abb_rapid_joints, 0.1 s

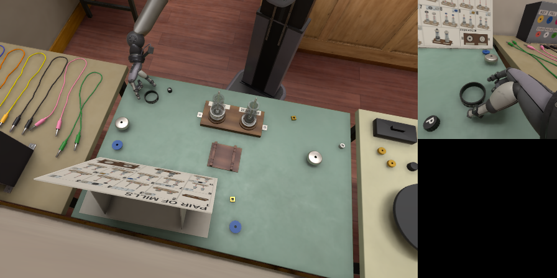R joints 76 45 63 41 4 -34 -37, 643 -287 29, 11 67 -73, 99 -16 0, 51, tips 13 -4 105, 13 83 105, 5 37 62, -8 34 55. Torso joints 808. Base. Camera 1024 249 897, -35 -21 -91, -54 84 2
MoveAbsJ [75.6,44.7,63.1,41.1,4.3,-33.5,-37.3], vmax, fine, tool0;
g_MoveTo 51.2;
Set_thumb [12.7,-3.8,104.9];
Set_index [12.7,83.2,105.5];
Set_middle [5.2,36.7,62.1];
Set_ring [-8.3,33.7,55.4];
Set_torso [808.3];
Set_base [0.0,0.0,0.0];

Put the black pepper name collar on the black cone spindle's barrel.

MoveAbsJ [73.4,42.6,64.3,40.2,5.3,-32.0,-38.7], vmax, fine, tool0;
g_MoveTo 51.1;
Set_thumb [12.8,-4.1,104.9];
Set_index [12.8,83.2,105.5];
Set_middle [5.2,36.7,62.2];
Set_ring [-8.3,33.2,54.7];
